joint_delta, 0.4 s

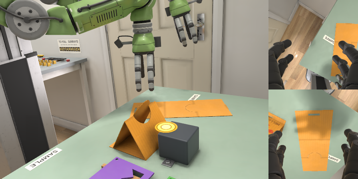R joints -34 -12 55 61 132 131 67, 422 28 909, 0 -1 -100, -16 99 -1, 126, tips 18 -74 147, 18 74 147, -18 74 147, -18 -74 147. L joints 4 -17 72 59 136 124 -128, 544 235 1004, 24 4 -97, 17 -99 0, 100, tips 18 61 148, 18 -54 148, -18 -54 148, -18 54 148. Torso joints 803. Base. Camera 585 -640 1114, -28 90 -32, 96 26 -9

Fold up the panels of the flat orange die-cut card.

R495503487507515484514500r500500500 L499500500500500500500503t500499499i500495498m500495498r500505499 B500500500
